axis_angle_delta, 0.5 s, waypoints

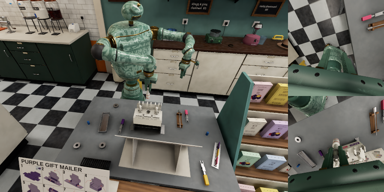R 484 -166 264, 0 0 -100, 80 60 0, 15. L 491 199 237, 0 -1 -100, 25 -97 0, 34. Base. Camera 1062 -657 858, -59 47 -66, 61 79 1

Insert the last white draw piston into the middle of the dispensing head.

right position: 8.0 -5.7 3.0; rotation: -0.02 0.04 1.00 6.9; gripper: 0.9
left position: 0.0 0.0 0.0
base: 0.0 0.0 0.0
